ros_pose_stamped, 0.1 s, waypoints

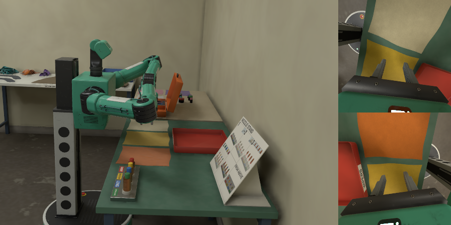R 367 -151 142, -1 -1 -100, -98 -18 1, 50. L 366 99 144, 0 0 -100, 98 18 0, 49. Base. Camera 433 -2031 713, 3 97 -26, 100 -2 5
right_pose: {position: {x: 0.3669, y: -0.1505, z: 0.1417}, orientation: {x: 0.769, y: -0.639, z: 0.000, w: 0.005}}
right_gripper: {position: 0.0501}
left_pose: {position: {x: 0.3660, y: 0.0990, z: 0.1438}, orientation: {x: -0.639, y: -0.769, z: -0.001, w: 0.002}}
left_gripper: {position: 0.0491}
base: {forward: 0.0000, left: 0.0000, turn_left: 0.000}

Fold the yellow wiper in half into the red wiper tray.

right_pose: {position: {x: 0.3671, y: -0.1405, z: 0.0917}, orientation: {x: 0.771, y: -0.637, z: -0.003, w: 0.004}}
left_pose: {position: {x: 0.3659, y: 0.0890, z: 0.0938}, orientation: {x: -0.642, y: -0.767, z: -0.002, w: 0.000}}
base: {forward: 0.0000, left: 0.0007, turn_left: 0.000}
